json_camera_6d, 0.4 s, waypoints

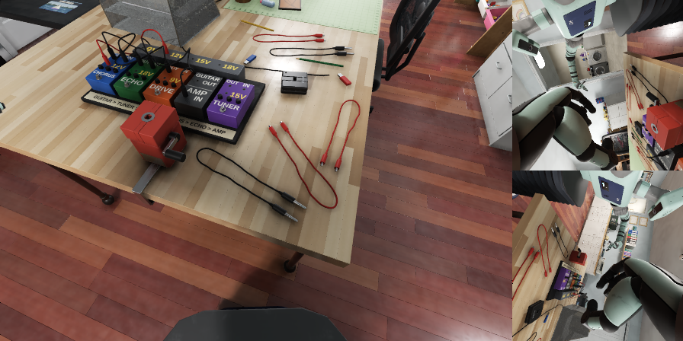R 412 -173 320, -46 -25 85, -87 33 -37, 12, tips 14 22 90, 15 56 92, 6 36 63. L -342 -89 300, 42 -31 85, -90 -27 35, 30, tips 13 -10 93, 13 -69 94, 5 -36 62. Base. Head -1 44. Camera 474, 1 -54 -84
{"right": {"position": [0.412, -0.173, 0.320], "rotation": [0.194, 0.910, 0.367, -0.868, 0.334, -0.369], "gripper": 0.012, "thumb": [0.014, 0.022, 0.090], "index": [0.015, 0.056, 0.092], "middle": [0.006, 0.036, 0.063]}, "left": {"position": [-0.342, -0.089, 0.300], "rotation": [-0.121, 0.914, 0.388, -0.900, -0.266, 0.346], "gripper": 0.030, "thumb": [0.013, -0.010, 0.093], "index": [0.013, -0.069, 0.094], "middle": [0.005, -0.036, 0.062]}, "base": [0.000, 0.000, 0.000], "head": [-0.024, 0.769]}

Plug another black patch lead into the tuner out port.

{"right": {"position": [0.412, -0.173, 0.320], "rotation": [0.193, 0.910, 0.368, -0.867, 0.333, -0.370], "gripper": 0.013, "thumb": [0.014, 0.022, 0.090], "index": [0.014, 0.056, 0.092], "middle": [0.006, 0.037, 0.062]}, "left": {"position": [-0.234, -0.073, 0.323], "rotation": [0.074, 0.995, 0.064, -0.818, 0.024, 0.575], "gripper": 0.041, "thumb": [0.013, -0.002, 0.098], "index": [0.013, -0.076, 0.099], "middle": [0.005, -0.036, 0.062]}, "base": [0.000, 0.000, 0.000], "head": [-0.024, 0.769]}
